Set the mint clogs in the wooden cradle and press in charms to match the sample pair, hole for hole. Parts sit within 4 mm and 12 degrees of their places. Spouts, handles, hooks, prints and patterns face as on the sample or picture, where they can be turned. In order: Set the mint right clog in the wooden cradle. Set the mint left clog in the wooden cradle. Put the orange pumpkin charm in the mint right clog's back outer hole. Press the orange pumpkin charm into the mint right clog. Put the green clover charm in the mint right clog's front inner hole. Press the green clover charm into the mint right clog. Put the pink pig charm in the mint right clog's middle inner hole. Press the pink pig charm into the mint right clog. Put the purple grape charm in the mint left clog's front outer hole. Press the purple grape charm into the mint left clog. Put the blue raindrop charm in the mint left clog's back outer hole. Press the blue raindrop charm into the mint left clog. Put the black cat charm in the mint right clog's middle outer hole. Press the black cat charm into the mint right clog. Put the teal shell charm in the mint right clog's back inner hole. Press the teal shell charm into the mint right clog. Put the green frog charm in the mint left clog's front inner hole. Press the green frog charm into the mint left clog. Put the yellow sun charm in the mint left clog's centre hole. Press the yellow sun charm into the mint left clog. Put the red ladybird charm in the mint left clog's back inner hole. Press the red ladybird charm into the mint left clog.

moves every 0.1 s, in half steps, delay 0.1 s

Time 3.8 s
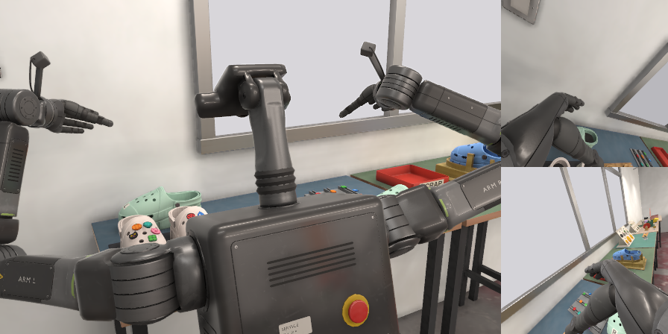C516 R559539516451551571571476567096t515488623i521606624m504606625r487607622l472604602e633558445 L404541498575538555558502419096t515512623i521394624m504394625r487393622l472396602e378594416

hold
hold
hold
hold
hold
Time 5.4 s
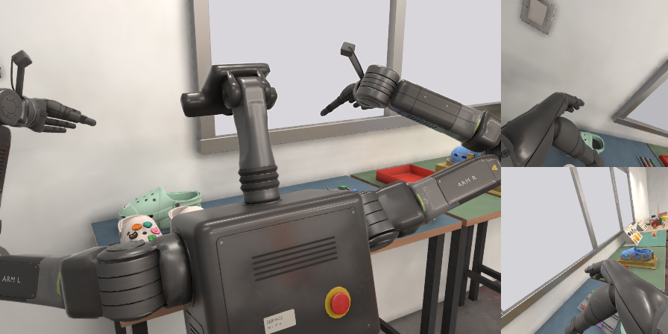C516 R552539520448550569569476569096t515488623i521606624m504606625r487607622l472604602e627558453 L397540497573538557561503421096t515512623i521394624m504394625r487393622l472396602e372594415

E434500
hold
hold
hold
hold
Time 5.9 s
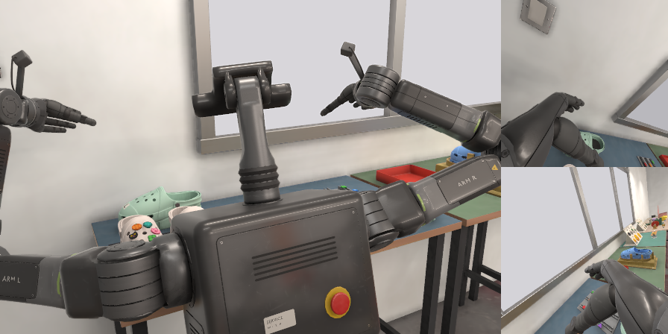C516 R552539520448550569569476569096t515488623i521606624m504606625r487607622l472604602e627558453 L397540497573538557561503421096t515512623i521394624m504394625r487393622l472396602e372594415

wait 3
R507502497501498494500
R514510498500496488500
R527522498499492480500
R535532499498490473500
R536534500498490471500e502584551
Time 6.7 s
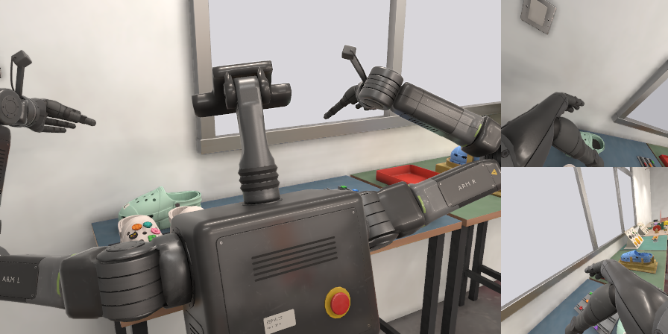C516 R554541520450554568565472570096t515488623i521606624m504606625r487607622l472604602e628564455 L397540497573538557561503421096t515512623i521394624m504394625r487393622l472396602e372594415

R530532501498490471500e506558511
R529528498498490473500e515530458
R535534495496490471500e523518415
R547544497497488467500e521520390
R553552498498486463500
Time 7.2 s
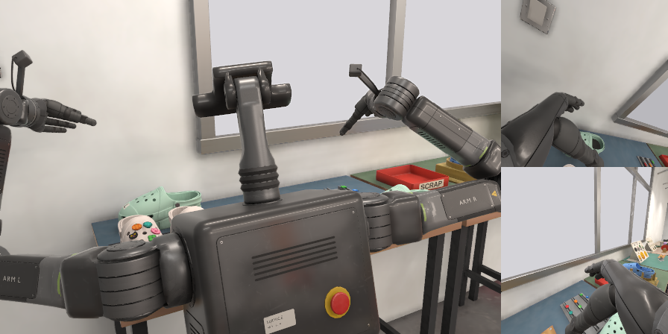C516 R562550520458566563551460576096t515488623i521606624m504606625r487607622l472604602e631577454 L397540497573538557561503421096t515512623i521394624m504394625r487393622l472396602e372594415

R555554500498486461500
R553556500496484459500
R551554500496484459500
R553556500497484457500
R553556498498486459500e492536444
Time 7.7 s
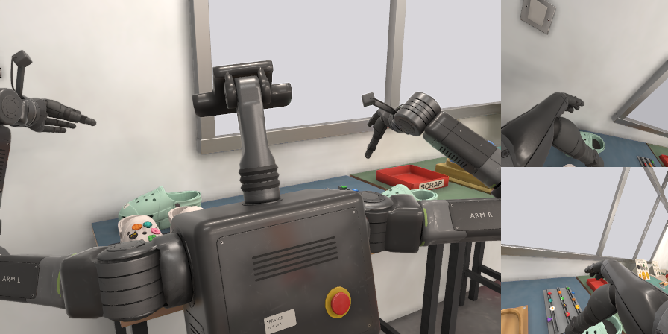C516 R575563520474578557526449582096t515488623i521606624m504606625r487607622l472604602e632583431 L397540497573538557561503421096t515512623i521394624m504394625r487393622l472396602e372594415

R553556498498486459500e491538456
R551556500498484459500e490536458
R550556502497484457500
R550556502497484457500
R550556502496486459500
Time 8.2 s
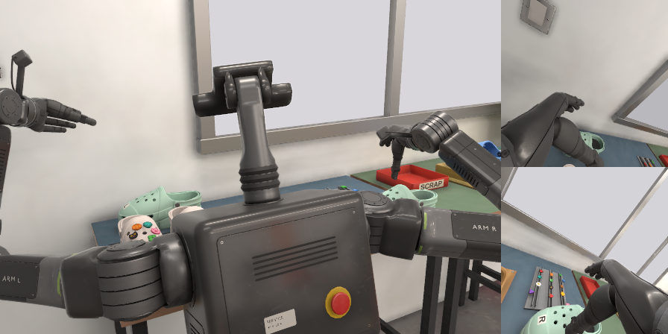C516 R588577520494585553498447585096t515488623i521606624m504606625r487607622l472604602e630590419 L397540497573538557561503421096t515512623i521394624m504394625r487393622l472396602e373594415

R548556503498486459500
R546556505498486461500
R542550506497486465500e491510478
R531542509498490473500e496510489
R519530511499492480500e498504500
